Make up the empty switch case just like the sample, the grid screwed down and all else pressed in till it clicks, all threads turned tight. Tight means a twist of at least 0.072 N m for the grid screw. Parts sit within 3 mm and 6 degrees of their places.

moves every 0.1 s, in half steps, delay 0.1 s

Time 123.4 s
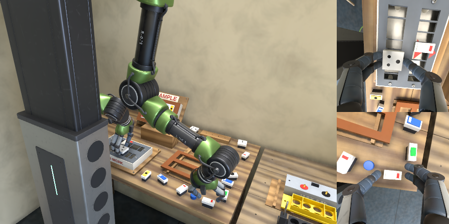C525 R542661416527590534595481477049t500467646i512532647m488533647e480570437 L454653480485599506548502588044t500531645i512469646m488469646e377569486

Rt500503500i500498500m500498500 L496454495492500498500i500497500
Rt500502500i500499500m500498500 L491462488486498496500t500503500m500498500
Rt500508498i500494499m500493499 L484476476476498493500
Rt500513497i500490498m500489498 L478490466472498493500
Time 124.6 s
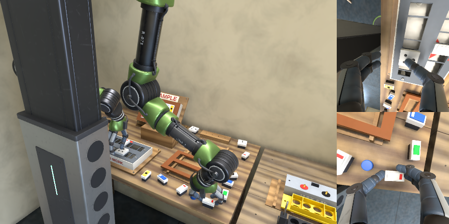C525 R542663416527590534595481477030t500476644i512515644m488531647e481571436 L450650472491598483547519586052t500535645i512466646m488466646e367566487

L496518500
hold
Lt500503501
hold
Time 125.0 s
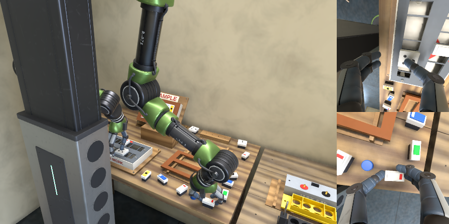C525 R542663416527590534595480477030t500476644i512515644m488531647e481571436 L450651473492598485547517586050t500534644i512466646m488466646e367566487

Lt500503502
Lt500504502
hold
Lt500505502
hold
Lt500505502
Lt500506502
Rt500510498m500482495
Lt500506502
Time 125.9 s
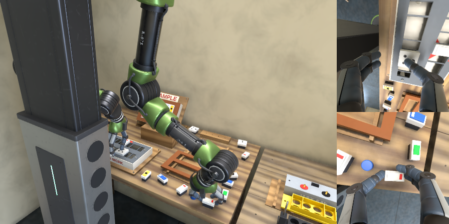C525 R542663416527590534595480477030t500476644i512515644m488531647e481571436 L450651473492599485547517586051t500534645i512466646m488466646e367566488

R501500503
Lt500507502
hold
R500500500
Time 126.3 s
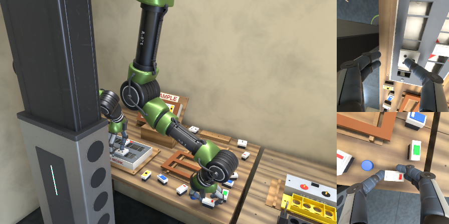C525 R542663417527590534595480477030t500475645i512515644m488530647e481571436 L450651473492599485547517586051t500534645i512466646m488466646e367566488

R500498500
R500494500 L496510500t500508501
R500480500 L492498505495496504500
R502460501 L491482516495486504500
R507446520500480500500 L481466544497462505500
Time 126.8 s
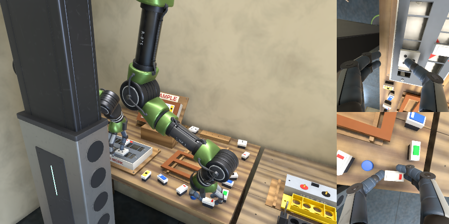C525 R542663417527590534595481477031t500475645i512515644m488530647e480571436 L449651472492599485547517586052t500535646i512466646m488466646e367566488

R518444557499444497500 L469452579501430505500t500503500
R524452593499412497500 L455452608505402508500t500496499
R523464618498394496500 L442458622508384510500t500495499
R513472631498392496500 L436468625512378512500t500495499
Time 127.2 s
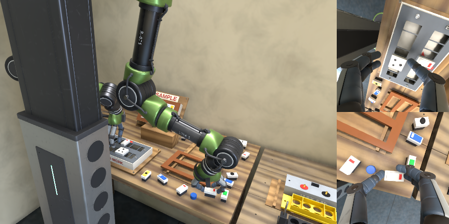C525 R544655423519590538598480498031t500475645i512515644m488530647e477570433 L446645482495598482520519596057t500540646i512466646m488466646e362564480

R498478641496394495500 L432478627515376514500
R479480646494404494500 L430488635519378516500
R461480649492414493500 L427498643521380519500
R439480647492430490500 L427506652522384522500
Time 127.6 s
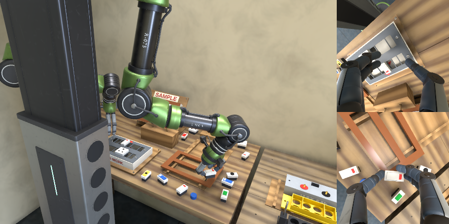C525 R545650444498591540583479551030t500475645i512515644m488530647e479571421 L436641502500599486455512589053t500536645i512466646m488466646e366565463

R417478641492444490500 L426512656521392524500
R395476631496458491500 L427512659518400525500
R377476618499470495500 L424510660515408525500
R364476601503478499500 L423506659513414522500
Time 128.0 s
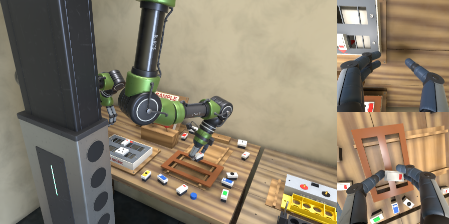C525 R534647466490594533560479578030t500475645i512515644m488530647e483571411 L425643526495600494412498548052t500536645i512466646m488466646e386570459

R353476588503484506500 L420504659510420518500
R347478575506484513500 L418500658508422510500
R343478565508484518500 L417496657508424502500
R340482559507482520500 L415492656506426497500
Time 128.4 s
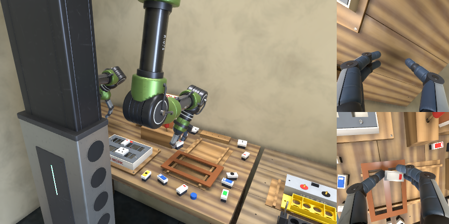C525 R512644482486594532551479584030t500475645i512515644m488530647e489571404 L413644551488599495401488505052t500536645i512466646m488466646e402573476

R338484555506482522500 L413490655508430491500
R337490552503482518500 L411486654509434489500
R335496551504482514500 L411484652510440487500
R334504549502482508500 L416482639511450490500
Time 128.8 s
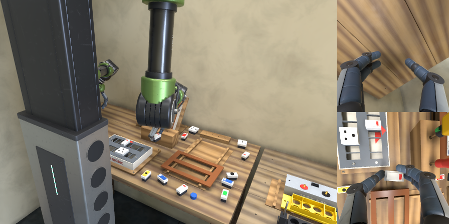C525 R487641491475591532544481588030t500475645i512515644m488530647e496571405 L400643575494600495406492466052t500536645i512466646m488466646e407570501

R333510548503482502500 L426484617510462492500
R345518539503484499500 L444486588508474495500
R364526529504486498500 L465488556505484499500
R399528517504490498500 L482492531
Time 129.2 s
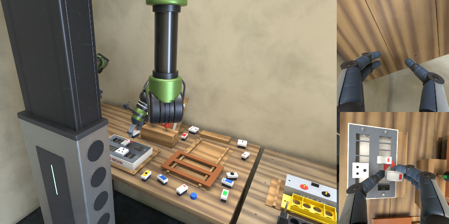C525 R462642499470590531536481591030t500475645i512515644m488530647e501573414 L388641595500600498417499444052t500536645i512466646m488466646e403562523

R438526507
R468520502
hold
hold
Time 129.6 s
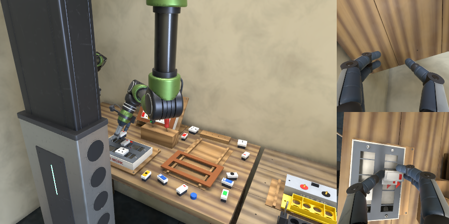C525 R448646501470590531532479593030t500475645i512515644m488530647e500573421 L385641599500600499419500442052t500536645i512466646m488466646e402559527

hold
L499498497
hold
hold
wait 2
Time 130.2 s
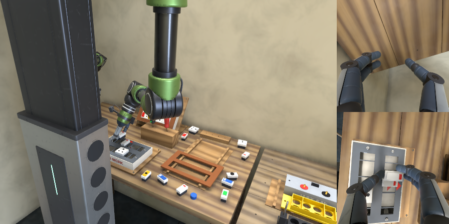C525 R448647502470590531532479593030t500475645i512515644m488530647e500573422 L385641599500600500419500442052t500536645i512466646m488466646e402559527

hold
hold
hold
R502498497
R503498495
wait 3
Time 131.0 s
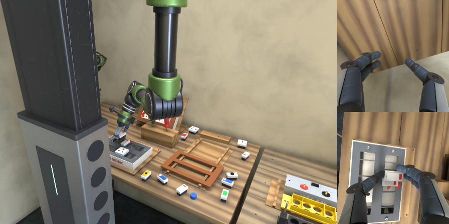C525 R448647501470590531532479593030t500475645i512515644m488530647e500573422 L385641599500600500419500442052t500536645i512466646m488466646e402559527

R499500497
hold
R499502497
R500508496500498500500
R501516494
R501524494500496500500
R501528494
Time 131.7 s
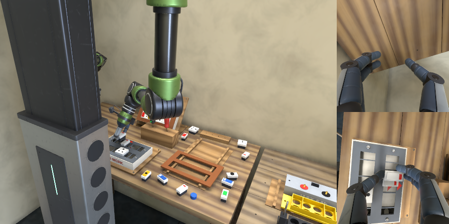C525 R448648501470590530531479593030t500475645i512515644m488530647e500573422 L385641599500600500419500442052t500536645i512466646m488466646e402559527

R500526496
R501520498
R501516498
R501510498
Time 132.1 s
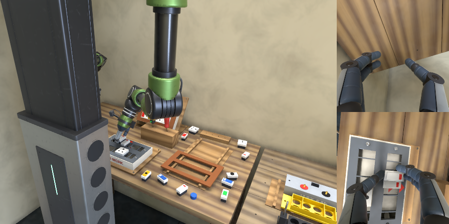C525 R448652501469590530530479593030t500475645i512515644m488530647e500573423 L385641599500600500419500442052t500536645i512466646m488466646e402559527

hold
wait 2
Rt500505499m500491498
R502500497t500499500m500499500
R502498497t500498500i500502500m500501500
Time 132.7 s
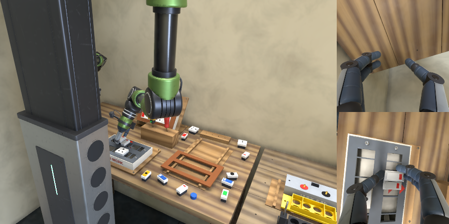C525 R448653501469590530530479593031t500475645i512515644m488531647e499573423 L385641599500600500419500442052t500536645i512466646m488466646e402559527

R502492497t500497500i500503500m500502500
R502474497t500497500i500505500m500503500
R501456498499500497500t500493500i500513501m500507500
R502452504496502486500t500493500i500514502m500505500
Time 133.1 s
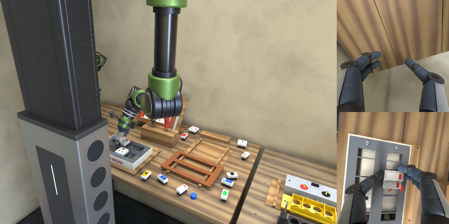C525 R448652501469590530530479593037t500472645i512518644m488533647e500573423 L385641600500600500419500442052t500536645i512466646m488466646e402559527

R504460514492504474500i500512502m500501500
R509474528487506460500i500507502m500497500
R512486542485508451500i500504501m500497500
R514494543483510446500
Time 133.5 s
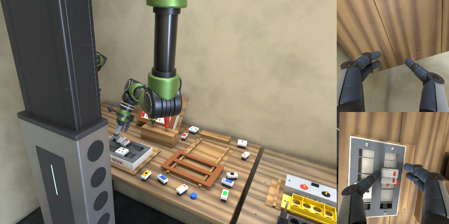C525 R449646502480594527529479593052t500465645i512532646m488536647e498573425 L385640599500600500419500442052t500536645i512466646m488466646e402559527

R512500539486510450500 L501498498
R507508523489506463500i500501500
R504516509
R504524498
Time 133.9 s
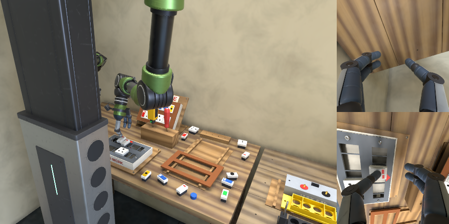C525 R451646509507598520528479594052t500465645i512534647m488535647e492572439 L385641600500600500419500442052t500536645i512466646m488466646e402559527

R504526493
R505528491t500499501
R504526493
R506522494t500497501
